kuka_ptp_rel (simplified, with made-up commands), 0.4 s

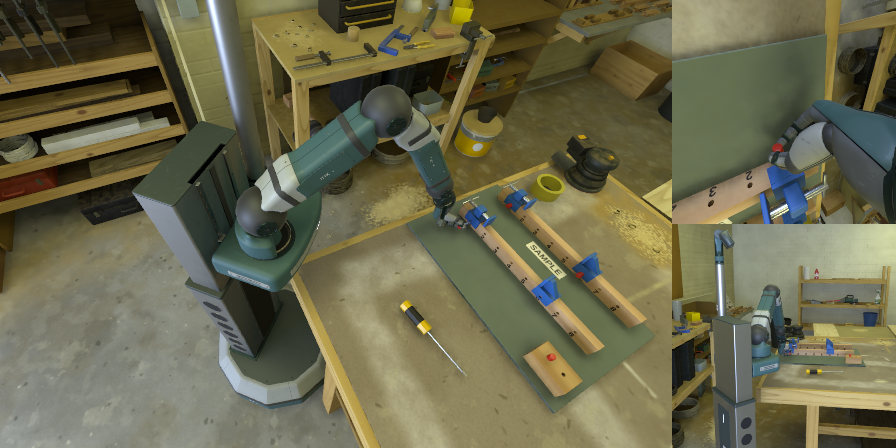R joints -40 46 102 2 -127, 556 364 43, 85 8 -51, -50 42 -76, 4, tips 16 33 124, 16 60 126, 6 45 65. Torso joints 714. Base. Camera 346 -388 915, -16 56 -81, 94 34 5

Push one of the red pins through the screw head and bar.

PTP_REL {A1 -0.10, A2 0.57, A3 -1.15, A4 0.60, A5 0.09}
GRIP(0.0)
